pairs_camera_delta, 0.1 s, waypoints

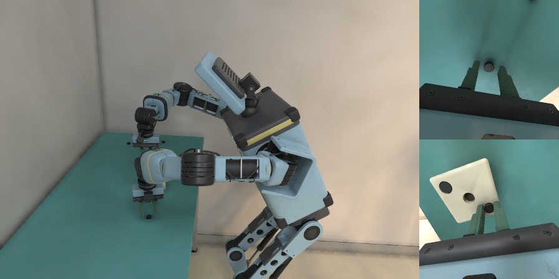R -280 92 1483, -6 91 40, -99 -1 -12, 18. L -232 283 1274, -3 92 38, 97 -6 24, 36. Base. Camera 786, 5 -92 -39

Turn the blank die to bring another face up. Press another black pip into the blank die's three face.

R: position x=+0 y=+1 z=+0 rotation rx=-0.4 ry=+5.9 rz=+2.5 grip=-9 | L: position x=+0 y=+4 z=+2 rotation rx=-0.4 ry=-0.1 rz=-0.5 | base forward=+0 left=+0 turn_left=+0.0
